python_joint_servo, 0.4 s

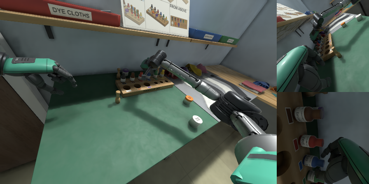R joints 89 60 -60 93 35 -66 -3, 715 -416 825, 25 -66 -71, 93 36 0, 20, tips 15 23 124, 16 71 125, 6 44 73, -10 40 65, -22 39 57. L joints 70 27 -26 96 92 -80 -38, 580 35 867, 5 -43 -90, -11 89 -43, 21, tips 15 -22 124, 15 -71 125, 6 -44 75, -10 -40 66, -22 -39 59. Torso joints 81. Base. Head -28 20. Camera 246 -44 1107, 65 -44 -62, -44 -88 17
right.servo_j([1.553, 1.052, -1.049, 1.615, 0.609, -1.148, -0.045])
right.gripper.move(0.020)
right.move_thumb(0.015, 0.023, 0.124)
right.move_index(0.016, 0.071, 0.125)
right.move_middle(0.006, 0.044, 0.073)
right.move_ring(-0.010, 0.040, 0.065)
right.move_little(-0.022, 0.039, 0.057)
left.servo_j([1.226, 0.471, -0.447, 1.673, 1.609, -1.396, -0.668])
left.gripper.move(0.021)
left.move_thumb(0.015, -0.022, 0.124)
left.move_index(0.015, -0.071, 0.125)
left.move_middle(0.006, -0.044, 0.075)
left.move_ring(-0.010, -0.040, 0.066)
left.move_little(-0.022, -0.039, 0.059)
torso.move(0.081)
base.move(0.000, 0.000, 0.000)
head.move(-0.490, 0.350)

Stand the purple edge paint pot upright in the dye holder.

right.servo_j([1.562, 1.051, -1.044, 1.615, 0.617, -1.158, -0.054])
right.move_index(0.015, 0.071, 0.125)
right.move_middle(0.006, 0.044, 0.074)
right.move_ring(-0.010, 0.040, 0.066)
right.move_little(-0.021, 0.039, 0.059)
left.move_thumb(0.015, -0.023, 0.124)
head.move(-0.488, 0.350)
